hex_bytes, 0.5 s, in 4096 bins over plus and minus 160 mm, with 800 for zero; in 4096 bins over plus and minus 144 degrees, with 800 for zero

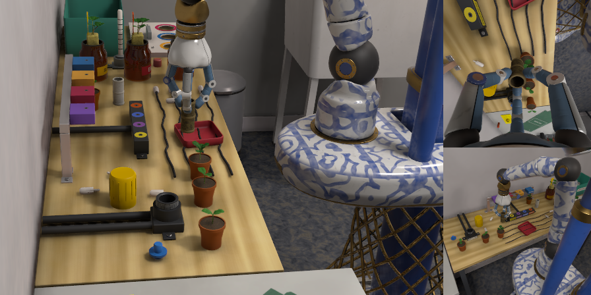R -40 594 1345, 0 100 -1, 84 0 -54, 23, tips 0 -19 145, 17 10 145, -17 10 145. Camera 761, 2 46 89, 100 -5 0

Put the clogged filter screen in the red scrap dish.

BD06207F780480091EF278008008008008008007F180C80E
